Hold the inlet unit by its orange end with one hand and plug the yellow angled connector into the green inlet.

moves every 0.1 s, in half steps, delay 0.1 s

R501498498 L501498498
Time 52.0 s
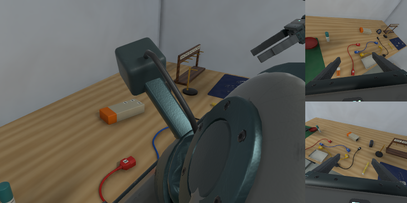C527 R591554449424565510522511597128e717535409 L502560310480566573570458557128e498574203

R497502495500498500500 L505498505499502502500
R490510493502496501500 L508498517498502506500
R475526487502490501500 L515498544494506513500
R458544480504482499500 L524496571492510523500
R439564473505476497500 L533496597489514532500
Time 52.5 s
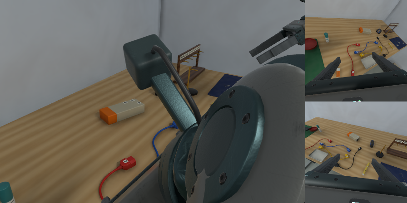C527 R590555448424564509520510597128e716536410 L502560313479566572572461557128e497573205

R426578467508472494500 L542498609489518540500
R418588460510470488500 L550500612491518545500e490470624
R414590459514470481460 L556504605495520548500
R414594457513472475460 L558506595497520547500
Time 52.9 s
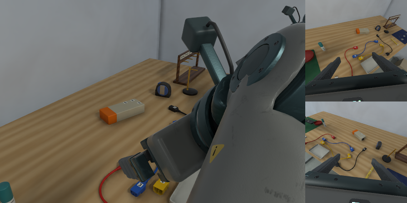C527 R579567444425566501506506600128e709538418 L508560329472566570583479552128e494566223

R414594459512472472460 L558508589499520548500
R416594460511474470462 L558508581499520548500
R415594464508476471500 L560510575499520548500
R417596464508476473500 L561510571499520548500
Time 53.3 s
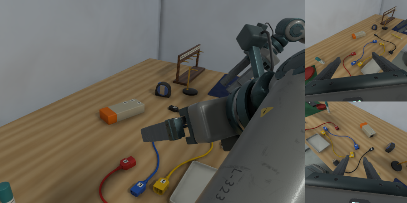C527 R567580439434575495493500600057e692539431 L515561343464560572590500545128e494563239

R416596466505476474500 L561512565501520548467e518490578
R422592468504476478500 L560512560501520548500e519494574
R425584471502478484500 L559514556501520548460
R441568475503482488500 L558512554501518548460
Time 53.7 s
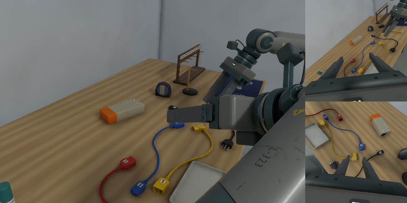C527 R553596433448585490479499598050e670548442 L524563355458550575591525535105e496560251

R457550482502486492500 L559512550499520548470
R475530487 L559512548499520548500
L555512547499520548500
L554512544499520548500
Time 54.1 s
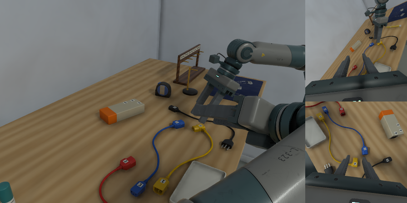C527 R543608430455588485469500595050e658556445 L534566365454537580583551524050e499558261

L552512544499520548500e516484546
L551512541497522547500e516486540
L549512539498522545500
L547508538498524545500
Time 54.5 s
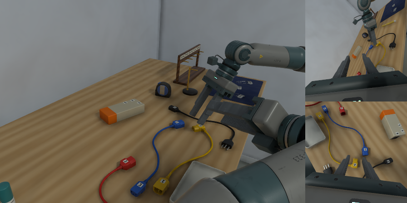C527 R543608429456588485468500595050e657557445 L542569372454526585569571515050e502555269

L546508538496524545500
L542508537496526545500
L540508536496526545500
L538508536496528543500
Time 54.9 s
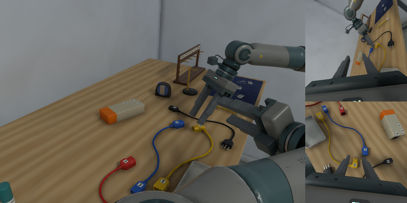C527 R543608429456588485468500595050e657557445 L549570379460517590551586506050e505551274

L536506533496530543500e510436507
L533504532495530540500e510424503
L527502528496530538500e507426496
L523500523496526530500e506442493
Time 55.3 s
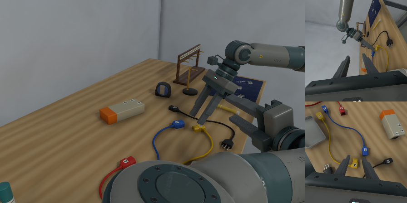C527 R543608429456588485468500595050e657557445 L555571385471511595529596498050e506542275

L516500517496520522500e504452493
L509500511496514513500e509460498
hold
hold
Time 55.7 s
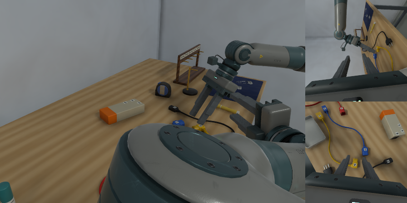C527 R543608429456588485468500595050e657557445 L558572388482510598515599493050e507534275

hold
hold
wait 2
R501496496 L502496494
L504494495
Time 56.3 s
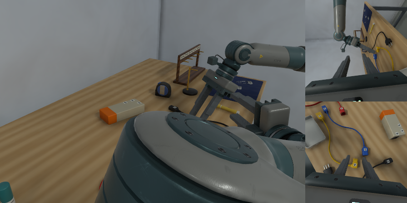C527 R543608429455588485468500595050e657557445 L558572389483510598513599492050e508532275

hold
R503496497
hold
hold
hold
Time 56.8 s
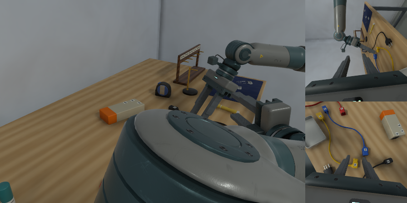C527 R543608429455588485468500595050e657557445 L558571388483510598513599492050e508532275

R501502498500500500496
R499510498500500500489
R496520499
R496530499500500500496
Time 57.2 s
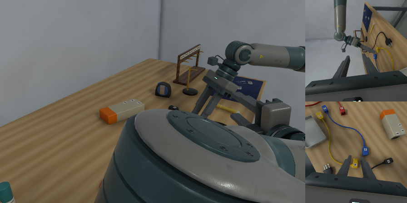C527 R543609429456588485468500595039e657557445 L558571388483510598513599492050e508532275

R496534499
R497536497
R497532495
R497526495
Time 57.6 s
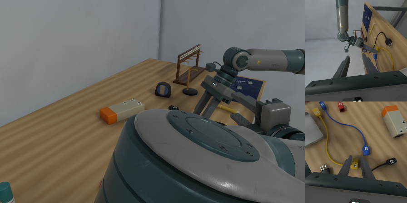C527 R542615429456588485468500595035e657558445 L558571388483510598513599492050e508532275

R499518496
R499512498500500500497
hold
hold
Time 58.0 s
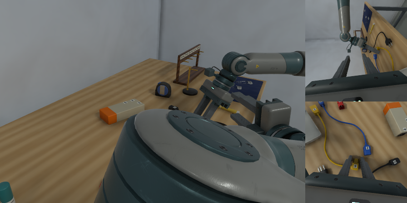C527 R542618429456588485468500595032e656558445 L558571388483510598513599492050e508532275

hold
R501498498500500500468
hold
hold
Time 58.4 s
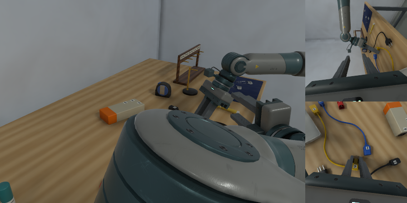C527 R541618429456588485468500595022e656559445 L558571388483510598513599492050e508532275

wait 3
R501496498
R501488498
R501478496
R502458494
R497438489496502499500
R486424469488506492500
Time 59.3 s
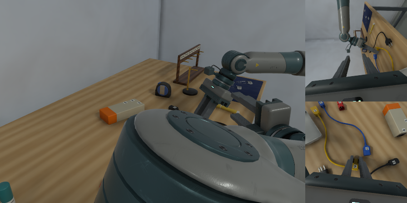C527 R541616429456588485468500595022e656558446 L558572389483510598513599492050e508532275

R473414447481512486500e424514510
R469408433481520480500
R472402430487528480500
R484404437495536482500 L501498496
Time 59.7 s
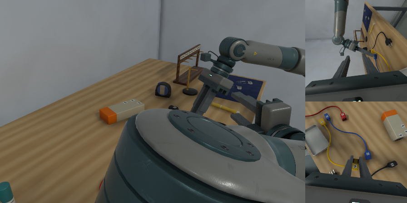C527 R538604423460589480474510596022e648560447 L558571389483510598513599492050e508532275

R496412449502540486500 L501498498502500501497
R505422460507544490500 L501498504
R509430467508544492500 L498500514500500500495
R510436472510546493500 L495502532
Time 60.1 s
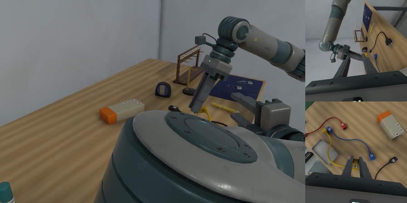C527 R536590414464592487495512599022e635559447 L558571389483510598513599493047e508532275

R513440475510544494500 L493504548500500500494
R515448477512542495500 L490504559
R514454479509538496500 L490504564
R511466484507530496500e462476496 L491504554e509508521
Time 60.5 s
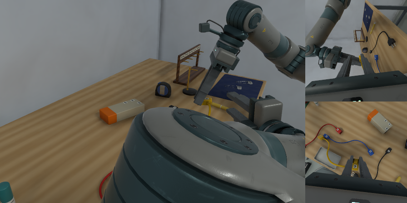C527 R538580411466594501520507598022e626556447 L557572395483510598513599493036e509533278

R510474488505522497500e476476497 L494502538e509512519
Re490484499 L498500520
L500498508500500500497
hold
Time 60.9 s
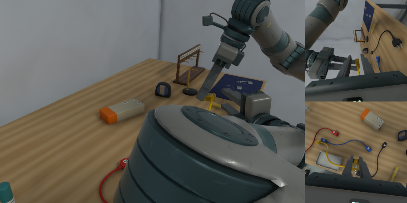C527 R539576409468594509533503594022e621553446 L555573403483510598513599493036e511534281

hold
hold
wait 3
L498498501
L492500506502498499495
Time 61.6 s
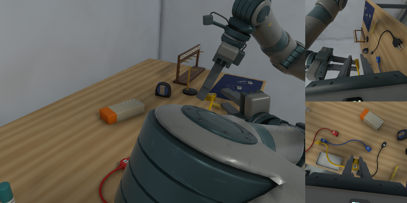C527 R540576409468594509534503594022e621553446 L555573403483510598513599492033e511534282

L482502514
L474504518502498499500
L470502519
L468502516
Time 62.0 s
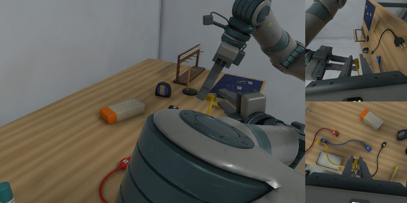C527 R540576409468594509534503594022e621553446 L553574405483509598514599493028e511536282

L476502512
L481502507
hold
hold
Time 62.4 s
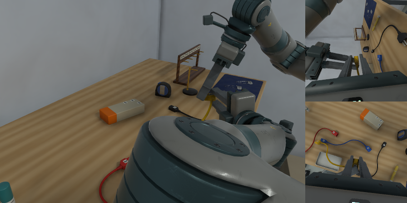C527 R540576409468594509534503594022e621553446 L549574408482509598514599494028e510537281

hold
L501496498500500500472
hold
hold
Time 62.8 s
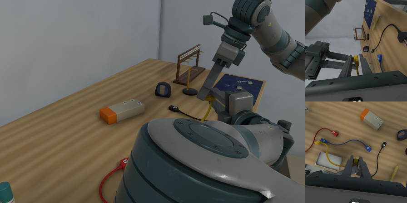C527 R540576409468594509534503594022e621553446 L548575408482509598514599494024e510537281

hold
hold
hold
R501498496502500501518
hold
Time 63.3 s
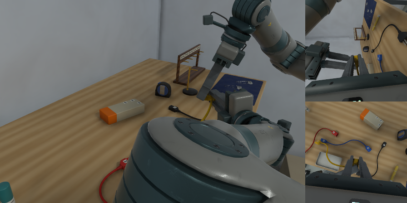C527 R540576409468594509534503594022e621552446 L548574408482509598514599494016e510537281

hold
hold
R501496498 L503498497
R496490499 L510496494
R489484503498500499500 L519496491
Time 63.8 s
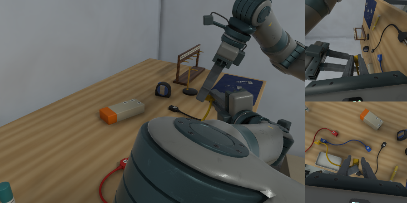C527 R540576409468594509534502594040e621552446 L548574408482509598514599494016e510537281

R468482510494502498500e482484497 L536502481e503500505
R447484520488506499500e474482495 L554512470502502501500e505518512
R421500530480512497500e464494494 L564532458502506501500
R404514539474518497500e451508490 L561546453504510499500
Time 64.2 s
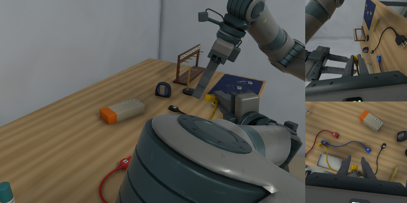C527 R536574410469595507535504594040e618551446 L552575406483509598514599493016e511537282

R394530545470522496500e441518488 L549546458
R388538550470524496500 L534538468502508499500
R385540553474526497500 L521520479
R386542557480530498500 L511510489
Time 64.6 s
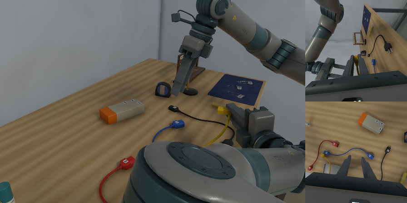C527 R520577417472596495545517588040e609552444 L561582400487507599514599495016e510544282

R385544561485532500500
R385544563493534502500 L503498497
R384544565501534502500
R384546567507534504500
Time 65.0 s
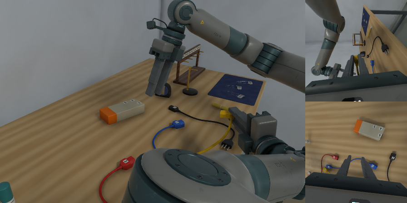C527 R501584426472595489558526577040e597554440 L562583399488507599515599494016e510546282

R384546567516534509500
R384546567522534510500
R382546566529532514500
R380546566533530517478
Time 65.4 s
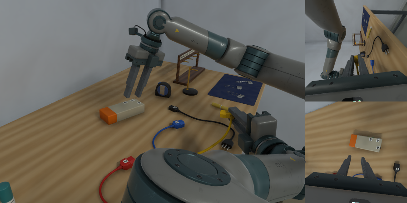C527 R483592437469595499571524567040e584555433 L562583399488507599515599494016e510546282

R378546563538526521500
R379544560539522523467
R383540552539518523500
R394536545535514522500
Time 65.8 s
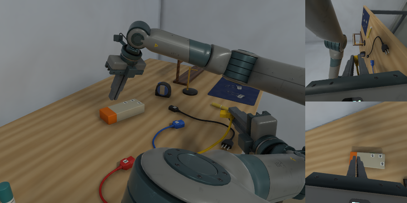C527 R464599447462590520578520559000e572557425 L562583399488507599515599494016e510546282

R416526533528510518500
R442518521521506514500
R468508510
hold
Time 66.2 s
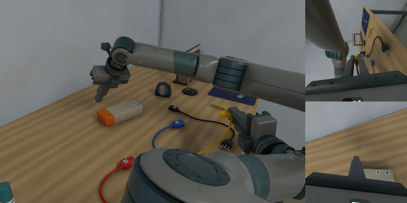C527 R449605454456582536580518557000e563560417 L562583399488507599515599494016e510546282

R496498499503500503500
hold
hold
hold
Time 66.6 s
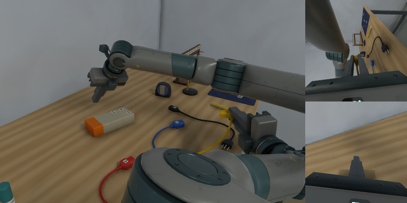C527 R447605455454580539580518557000e562561417 L562583399488507599515599494016e510546282

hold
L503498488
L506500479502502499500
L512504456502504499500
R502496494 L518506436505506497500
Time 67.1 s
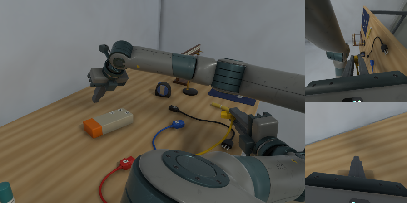C527 R447605455454580539580518557000e562561417 L562583397488507599515599495016e510546282

R496496486502504501500 L525510411505508497500
R489496472501508502500 L529512398507510496500
R478496444499514504500 L529512396505510495500
R467496418498520506500 L526510406505510495500
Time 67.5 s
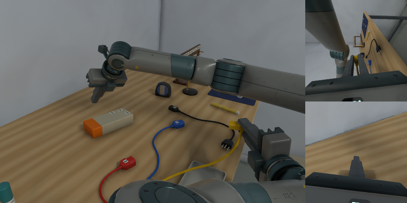C527 R446605453454579540581519555000e561561416 L566585384493504600516599497016e506550276

R458500397498526508500 L522506427505508497500
R454506390498528508500 L515504448
R466526414498522506500
R482544447
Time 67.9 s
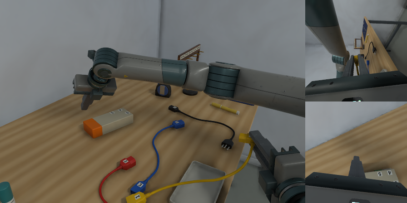C527 R439606438457578545587523544000e554561408 L569587373497502600518598498016e502554268

R502552469 L504498495
R516546473502504501500
R530528461502506499500
R539514451505508497500
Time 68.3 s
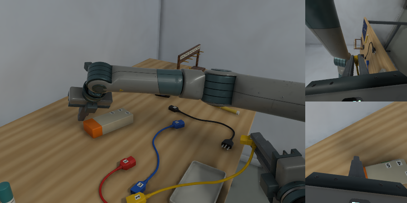C527 R439614432459578547589523540000e552565405 L569587372497502600518598498016e502555268

R547502445505510495500
R551500446508512494500
R556500449508512494500
R559500452508514494500
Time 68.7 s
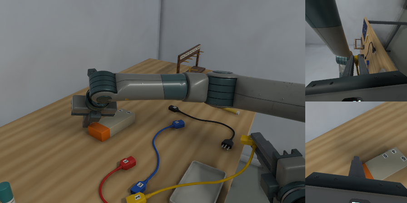C527 R445615425462577551591521536000e554568407 L569587372497502600518598498016e502555268

R565500460506514493500e506502508
R569500463506514493500e506502508
R573500471507514491500e509500511
R570496474507514491500e508500508
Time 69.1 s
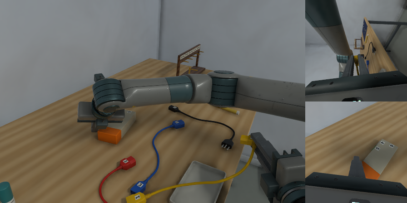C527 R455615418469576557594516530000e556568409 L569587372497502600518598498016e502555268

R555478480508514492500e496482499
R539454486508516492540e486456490
R536434483511520491540e473426478
R544426475514524487540e469412470
